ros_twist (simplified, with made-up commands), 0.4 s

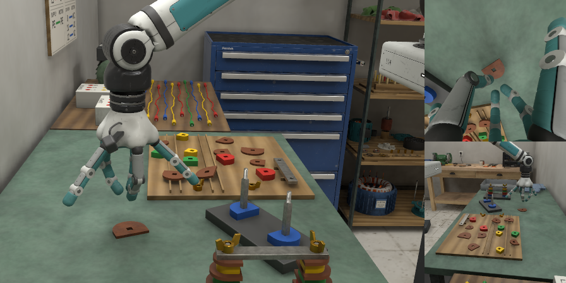R 734 214 84, 1 -2 -100, 40 -91 2, 20, tips 0 -18 147, 113 -36 129, 11 15 147, -11 15 147, -113 -36 129. Base. Camera 671 1071 451, -9 -95 -31, -100 9 4

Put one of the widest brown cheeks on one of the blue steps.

twist: {linear: {x: 0.004, y: -0.004, z: 0.000}, angular: {x: 0.02, y: 0.01, z: 0.00}}
gripper: {position: 0.025}
thumb: {thumb_x: 0.000, thumb_y: -0.010, thumb_z: 0.005}
index: {index_x: -0.003, index_y: 0.000, index_z: 0.003}
middle: {middle_x: 0.005, middle_y: 0.006, middle_z: 0.002}
ring: {ring_x: -0.004, ring_y: 0.006, ring_z: 0.002}
little: {little_x: 0.000, little_y: 0.000, little_z: 0.000}
cmd_vel: {linear: {x: 0.000, y: 0.000}, angular: {z: 0.000}}
